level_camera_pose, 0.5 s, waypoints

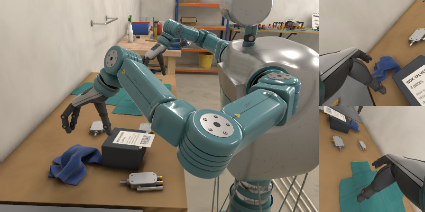R -22 328 1115, -1 100 0, -87 -1 -49, 96, tips 15 -12 123, 21 106 124, 4 106 125. L -182 340 618, -1 100 0, 99 1 -16, 95, tips 15 8 124, 21 -102 125, 4 -103 125. Base. Camera 1331, 1 40 92, 100 -2 0
R494582529499600500413499451096t500500500i500500500m500500500 L454585404499600500599501484095t500500500i500500500m500500500 B500500500

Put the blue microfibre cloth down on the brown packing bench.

L440605408498600500600502498084t500491501i500506501m500505500
